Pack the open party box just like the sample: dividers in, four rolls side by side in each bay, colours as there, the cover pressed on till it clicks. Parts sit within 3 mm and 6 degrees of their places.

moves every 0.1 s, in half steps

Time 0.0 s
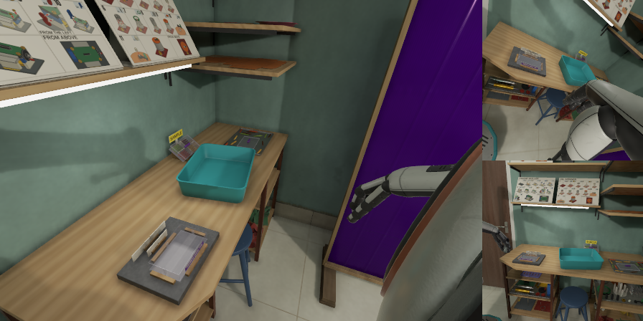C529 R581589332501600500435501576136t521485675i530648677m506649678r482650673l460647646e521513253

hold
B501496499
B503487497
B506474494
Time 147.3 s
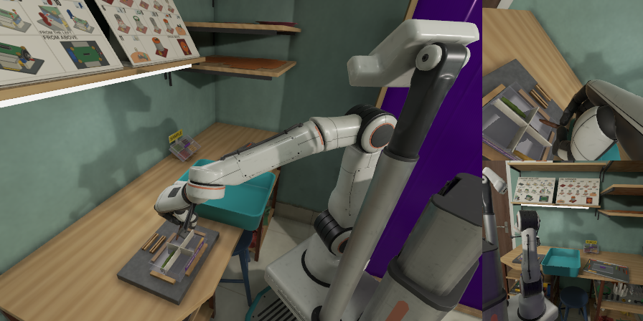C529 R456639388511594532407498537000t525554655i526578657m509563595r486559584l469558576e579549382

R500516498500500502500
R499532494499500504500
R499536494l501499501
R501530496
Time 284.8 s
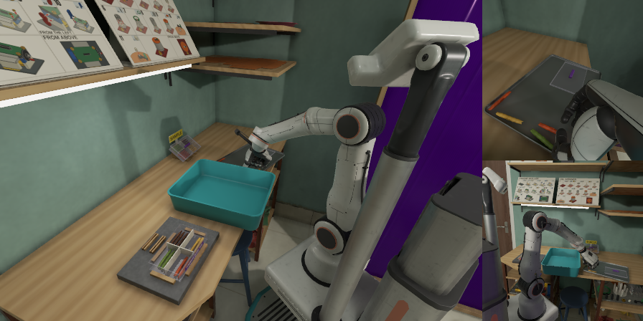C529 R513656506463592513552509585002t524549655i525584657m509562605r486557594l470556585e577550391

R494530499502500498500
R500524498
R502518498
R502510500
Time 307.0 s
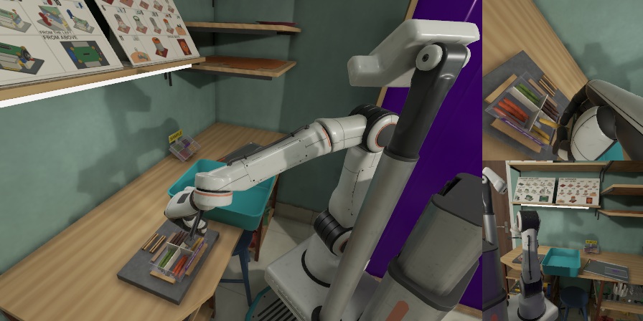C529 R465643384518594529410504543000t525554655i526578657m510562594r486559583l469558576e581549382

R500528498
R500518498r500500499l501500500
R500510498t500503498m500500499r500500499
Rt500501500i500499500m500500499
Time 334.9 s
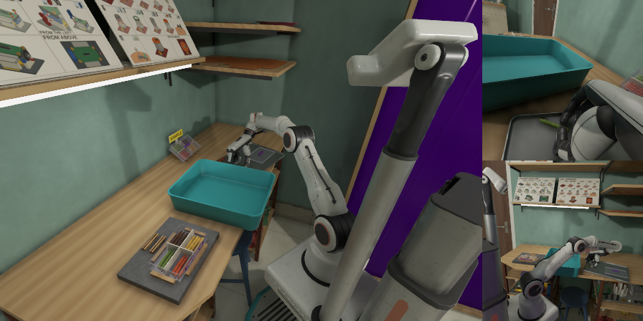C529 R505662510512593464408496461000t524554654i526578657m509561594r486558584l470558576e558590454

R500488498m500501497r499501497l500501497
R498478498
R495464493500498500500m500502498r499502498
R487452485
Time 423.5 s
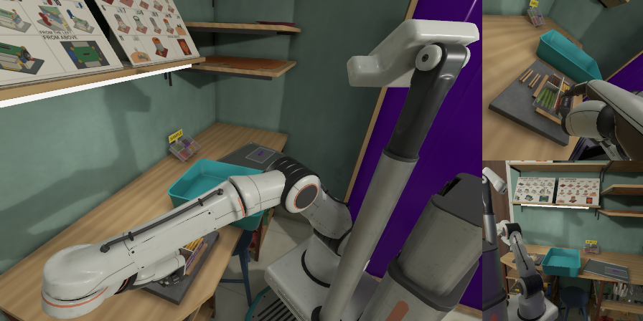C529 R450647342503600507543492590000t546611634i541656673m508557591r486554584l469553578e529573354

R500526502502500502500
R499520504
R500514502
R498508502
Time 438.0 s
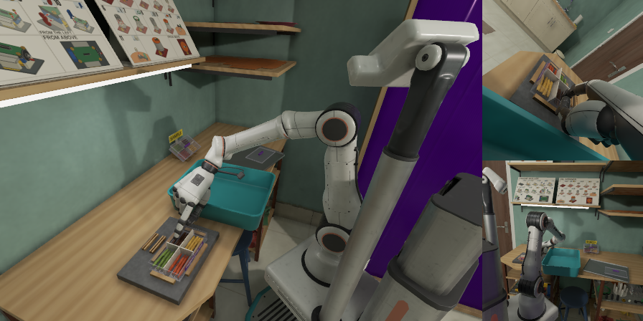C529 R457654409476597498452487413000t546611635i541656672m508557591r486554584l469553578e565551393

R498504502493500472500
R498504502494500470500
R498506502494500470500i501497501
R500506502494500470500
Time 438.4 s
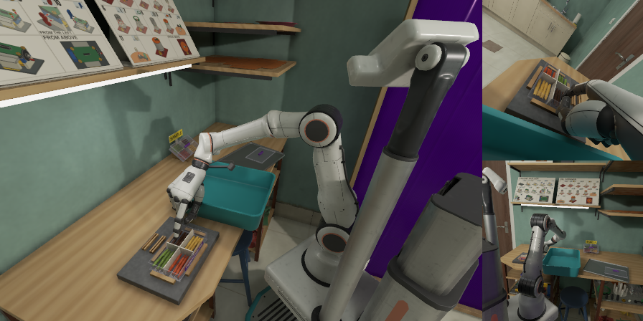C529 R457654409496599490450490414000t546611634i541656672m508557591r486554584l469553578e556555398

R500506502493500472500i501497501
R500506500495500475500
R502500500500500482500
R504494501502500492500
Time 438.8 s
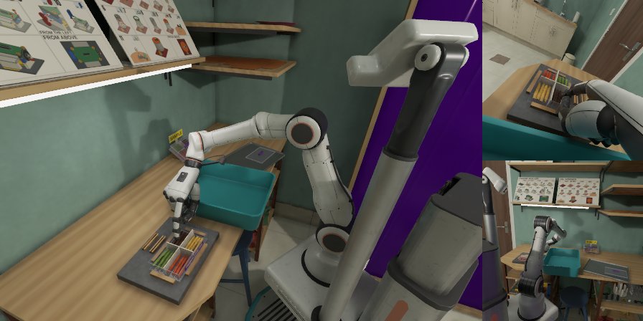C529 R458654409511598485449493415000t546611634i543655672m508557591r486554584l469553578e548558402

R506486499i498498501
R506478499
R504466499i499501500
R504462499i500502499
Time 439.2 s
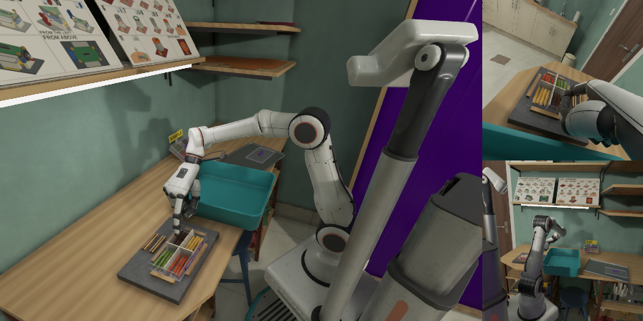C529 R458649408511598486448494415000t546611634i541655673m508557591r486554584l469553578e550557401

R502474498
R502490500
hold
hold
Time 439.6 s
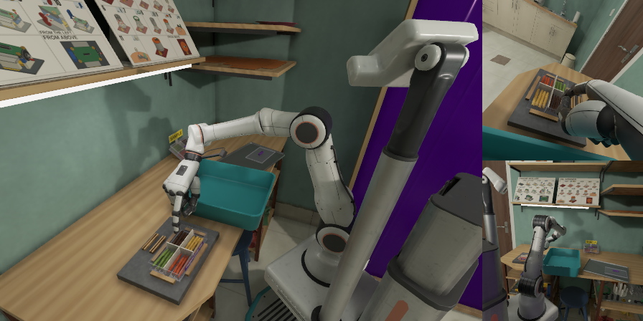C529 R458647408512598486448494415000t546611634i541656672m508557591r486554584l469553578e550557401

R502498498500500492500
R505498497497500483500
hold
R502498498
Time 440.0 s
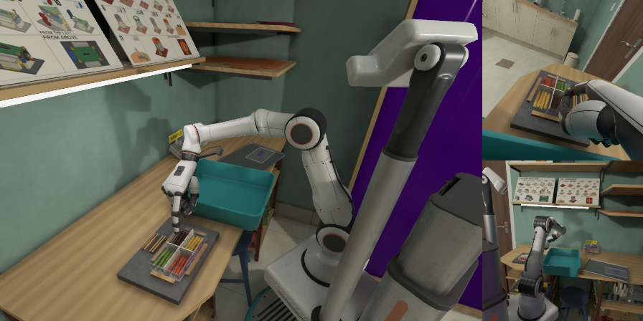C529 R459647408519597485448497415000t546611634i541656672m508557591r486554584l469553578e547558402

hold
R502498498
R504500499
R509512498
R511522498
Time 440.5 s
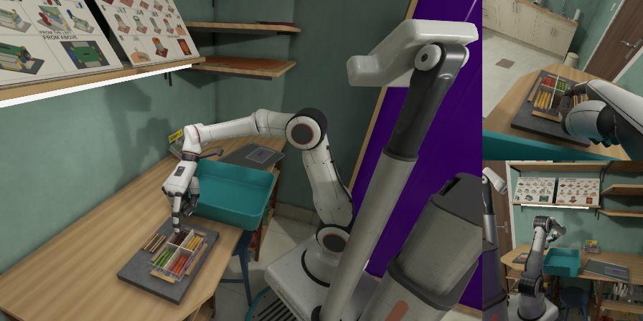C529 R460648408519597485448497415000t546611634i541656672m508557591r486554584l469553578e548558402

R509524498
R504522499
R502516498
R502508500
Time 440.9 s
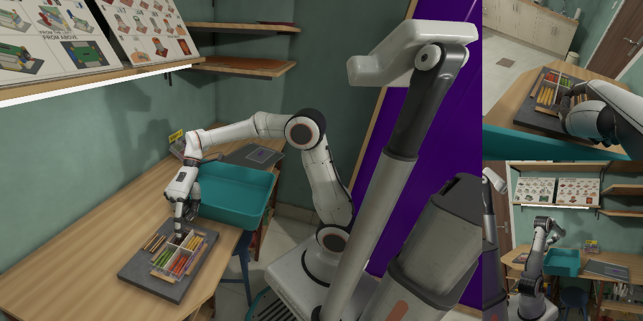C529 R460653407519597485448497415000t546611634i541656672m508557591r486554584l469553578e547559402

R504506501500500502500
R504506501
hold
hold
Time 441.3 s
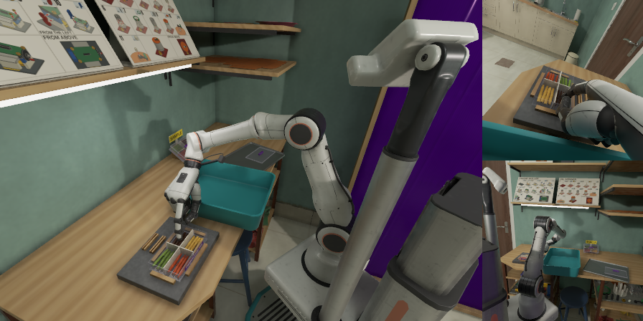C529 R461654407518597484448496415000t546611634i542657672m508557591r486554584l469553578e547559402

Ri499499501
hold
hold
R502502500
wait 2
R504502499508500512500i499498500
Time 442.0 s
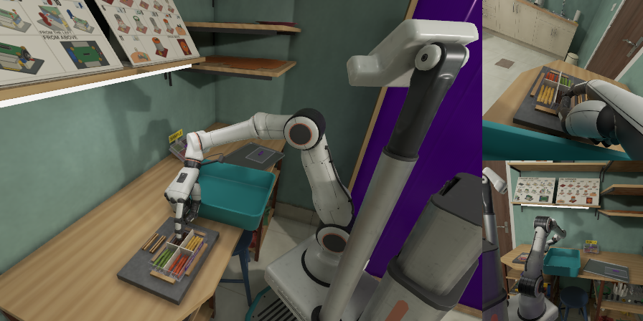C529 R460654408518597484448495415000t546611634i541657672m508557591r486554584l469553578e547559402

R504500499511502525500
R506500499515502529500i498498500
R506500499515500529500
R506500499515500529500
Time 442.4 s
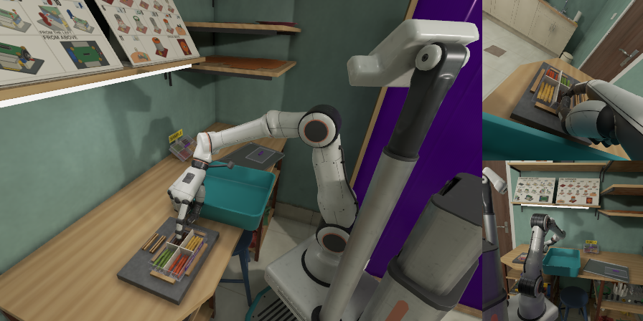C529 R460654407498600491449491414000t546611634i542656672m508557591r486554584l469553578e557554397

R506500499514502531500i498497502
R506500499514502531500i498497502
R506500499515502527500
R504498499511500516500
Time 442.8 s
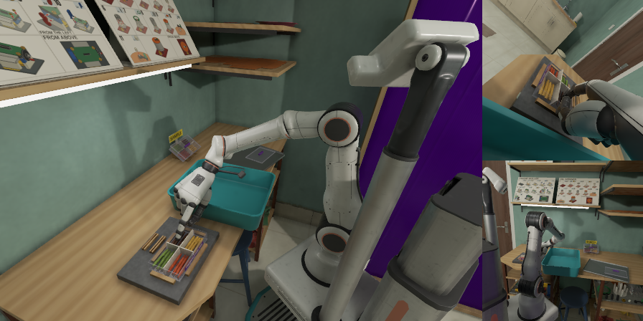C529 R459654408476597500451488414000t546611634i539656672m508557591r486554584l469553578e568551392

R502494500
R502488500502500500500i501498501
R502480500
R502468500i501501500
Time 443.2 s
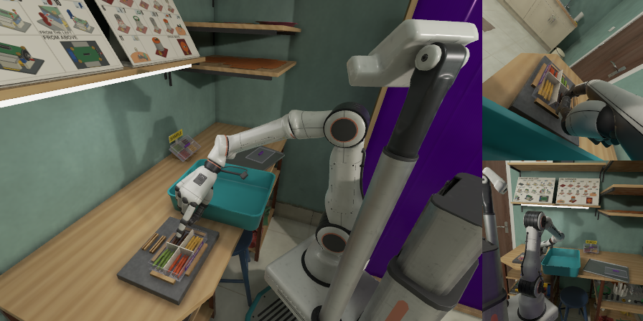C529 R459651408474596502451488414000t546611634i540654673m508557591r486554584l469553578e570550390

R502464500i501502499
R502476500
hold
hold
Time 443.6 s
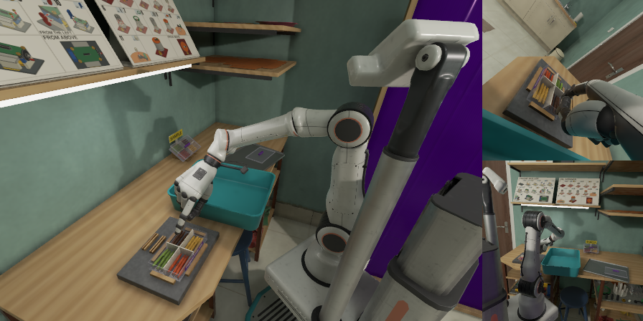C529 R459646408474596502451488414000t546611634i541656672m508557591r486554584l469553578e572550389

hold
R505494497494500487500
R507492495491498474500
R505498495490498469500
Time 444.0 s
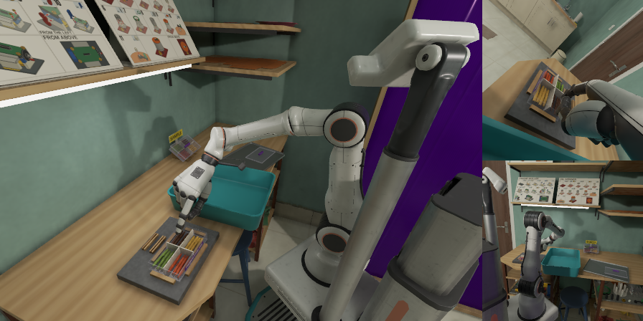C529 R461646407483598499451490414000t546611634i541656672m508557591r486554584l469553578e568551391

R505504493489500471500
R505504497494500480500
hold
hold
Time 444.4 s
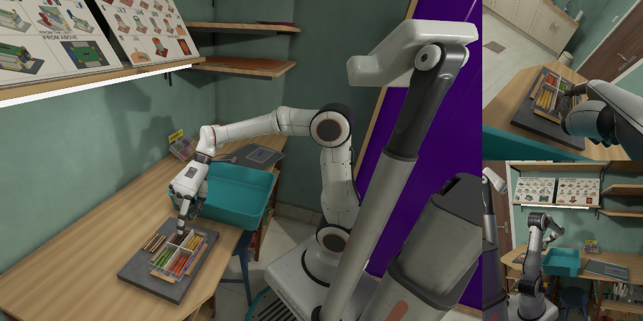C529 R462647406497600494450493414000t546611634i541656672m508557591r486554584l469553578e562552394

R509512498500500502500
R513526496499502504500
R513528496
R508520500
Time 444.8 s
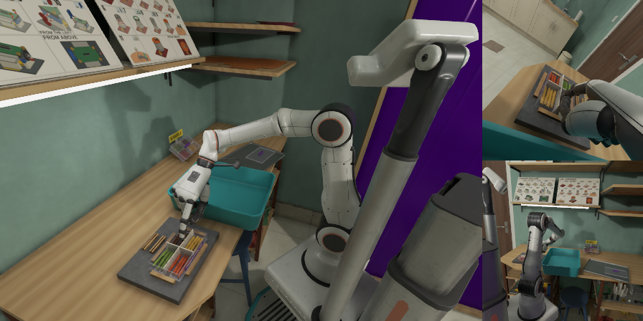C529 R463651405496600494449492414000t546611634i541656672m508557591r486554584l469553578e563552394

R504514499
R504510501
R504506499
R504506501
